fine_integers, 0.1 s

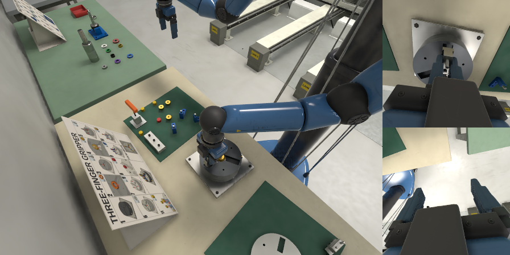R 243 -704 227, 0 0 -100, 0 -100 0, 94. L 481 -75 118, 0 0 -100, 1 -100 0, 16. Base. Camera 698 161 763, -31 -49 -82, -81 58 -5
24266,-70389,22658,-31411,2,11,9400,48103,-7471,11836,31380,214,-76,1560,0,0,0

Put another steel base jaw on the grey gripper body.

24244,-70365,22681,-31415,1,4,9400,48023,-7458,11305,31378,214,-74,960,12,-13,-1
